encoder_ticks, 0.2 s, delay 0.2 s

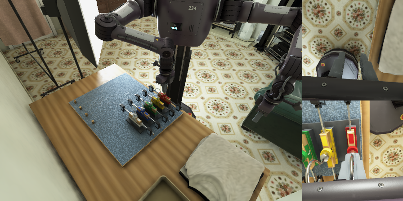R joints 87 22 -111 123 -71 -15 131, 297 -43 887, 2 3 -100, -85 53 1, 4. L joints 110 75 -126 99 -73 2 -9, 427 431 927, 0 0 -100, 85 -53 0, 29. Torso joints 775. Base. Camera 1007 43 1542, -67 -16 -73, -24 97 0
3043,2298,787,3453,1242,1875,3541,4,3303,2903,612,3177,1223,2074,1941,29,775,0,0,2048

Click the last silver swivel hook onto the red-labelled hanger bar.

3060,2269,771,3430,1245,1907,3549,0,3304,2904,612,3178,1221,2074,1942,29,774,0,0,2048
